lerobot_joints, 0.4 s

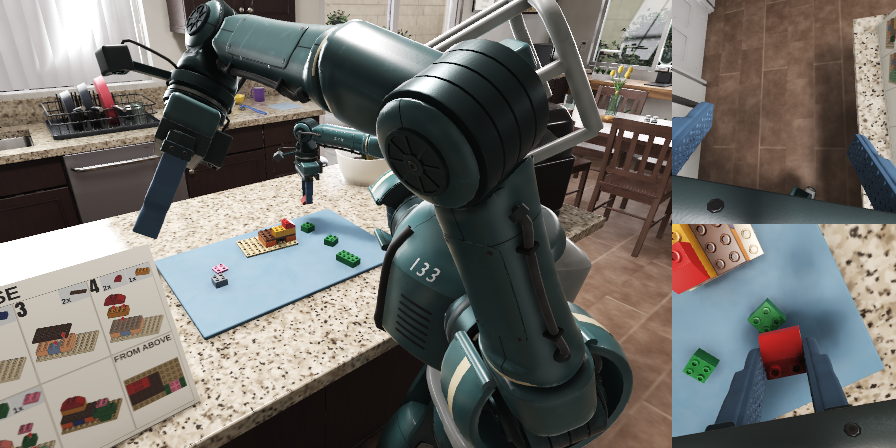R joints 81 107 -79 74 -87 92 -44, 217 -713 119, 1 0 -100, 18 -98 0, 30. L joints 156 5 -119 79 -61 104 -118, 433 96 451, 39 50 -78, 28 -87 -41, 110. Torso joints 436. Base. Camera 300 500 646, -13 -88 -46, -99 14 1
{"right_j1.pos": 80.5, "right_j2.pos": 107.5, "right_j3.pos": -79.2, "right_j4.pos": 73.5, "right_j5.pos": -87.4, "right_j6.pos": 92.2, "right_j7.pos": -44.3, "right_grip.pos": 28, "left_j1.pos": 156.2, "left_j2.pos": 5.3, "left_j3.pos": -118.8, "left_j4.pos": 79.0, "left_j5.pos": -61.0, "left_j6.pos": 104.5, "left_j7.pos": -117.7, "left_grip.pos": 100, "t1.pos": 436.5, "forward.pos": 0.0, "left.pos": 0.0, "turn_left.pos": 0.0}

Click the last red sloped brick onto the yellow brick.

{"right_j1.pos": 79.1, "right_j2.pos": 102.6, "right_j3.pos": -75.5, "right_j4.pos": 84.2, "right_j5.pos": -87.4, "right_j6.pos": 94.0, "right_j7.pos": -36.2, "right_grip.pos": 0, "left_j1.pos": 156.2, "left_j2.pos": 5.2, "left_j3.pos": -118.8, "left_j4.pos": 79.0, "left_j5.pos": -61.0, "left_j6.pos": 104.5, "left_j7.pos": -117.7, "left_grip.pos": 100, "t1.pos": 436.5, "forward.pos": 0.0, "left.pos": 0.0, "turn_left.pos": 0.0}
